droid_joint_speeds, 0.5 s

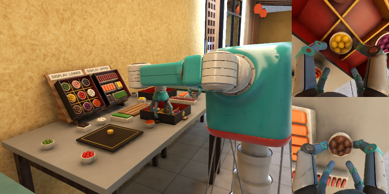R joints 68 73 -75 67 97 -77 -148, 522 -519 821, 0 1 -100, -91 41 1, 54, tips 0 -40 123, 41 0 123, 0 27 121, -27 0 121. L joints 87 16 -77 75 -94 84 -8, 463 -23 827, -1 0 -100, 11 -99 0, 80, tips 0 47 123, 46 0 123, 0 -46 123, -46 0 123. Torso joints 372. Base. Camera -169 855 1188, 62 -74 -24, -77 -63 -4

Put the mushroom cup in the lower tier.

[0.16, 0.15, 0.09, 0.48, -0.01, -0.20, 0.27, 0.48, 0.000, -0.010, 0.001, 0.016, -0.002, 0.003, 0.000, 0.012, 0.001, -0.013, 0.000, 0.001, 0.15, 0.16, 0.13, 0.18, 0.15, 0.17, 0.06, 0.36, 0.000, 0.000, 0.000, 0.000, 0.000, 0.000, 0.000, 0.000, 0.000, 0.000, 0.000, 0.000, 0.000, 0.000, 0.000, 0.000]
